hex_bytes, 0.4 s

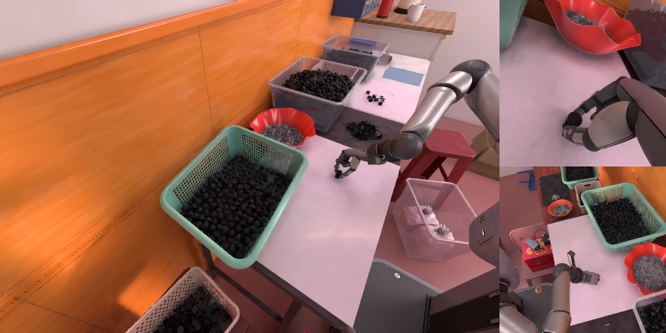R 296 530 496, -34 93 -15, -40 0 92, 8, tips 13 24 104, 13 52 106, 5 37 59, -8 34 53. Camera 556, 0 71 70, 100 0 0

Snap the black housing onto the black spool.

7FB801818800800800FFF800800800800800800800800800800800800
